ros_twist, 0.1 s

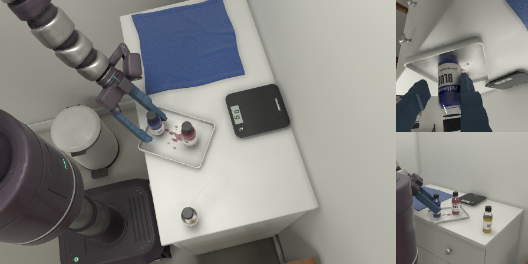R 422 115 63, 54 -48 -69, 67 74 1, 62. Camera 500 -338 1041, 2 37 -93, 97 -22 -7

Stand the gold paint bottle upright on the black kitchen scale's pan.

twist: {linear: {x: 0.000, y: 0.020, z: 0.131}, angular: {x: 0.00, y: 0.00, z: 0.00}}
gripper: {position: 0.062}
